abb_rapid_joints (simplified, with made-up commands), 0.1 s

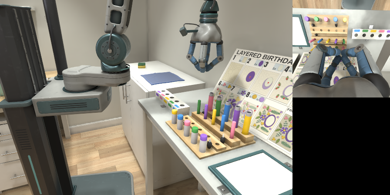R joints 22 -10 5 107 1 68 -73, 542 -131 226, -1 0 -100, 50 87 -1, 9, tips 0 -16 152, 12 0 151, 0 13 151, -12 0 151. Torso joints 593. Base. Camera 255 -813 406, 9 92 -38, 99 -11 -3
MoveAbsJ [21.6,-10.0,4.9,107.2,1.1,68.4,-72.6], v10, fine, tool0;
g_MoveTo 9.4;
Set_thumb [0.0,-15.7,152.4];
Set_index [12.5,0.0,150.8];
Set_middle [0.0,12.7,151.0];
Set_ring [-12.5,0.0,150.9];
Set_torso [592.9];
Set_base [0.0,0.0,0.0];

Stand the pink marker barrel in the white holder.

MoveAbsJ [18.6,-9.6,12.4,101.4,0.4,66.3,-68.4], v300, fine, tool0;
g_MoveTo 34.4;
Set_thumb [0.0,-26.8,157.0];
Set_index [26.8,0.0,157.1];
Set_middle [0.0,26.7,157.1];
Set_ring [-26.7,0.0,157.1];
Set_base [0.1,0.0,0.0];
